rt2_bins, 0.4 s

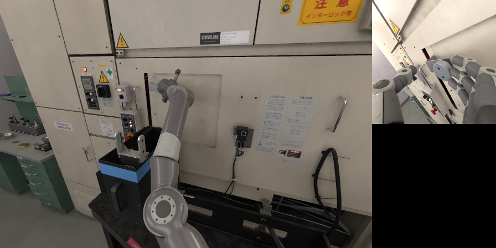R 855 421 1783, 84 54 7, 50 -71 -50, 77, tips 0 -52 176, 30 49 178, 0 48 178, -30 47 178. Base. Head 8 22. Camera 33 169 1890, 92 13 -37, 14 -99 0

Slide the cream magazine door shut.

0 132 148 128 127 127 132 151 128 128 128 128 128 128 128 128 128 128 129 129 128 128 128 128 128
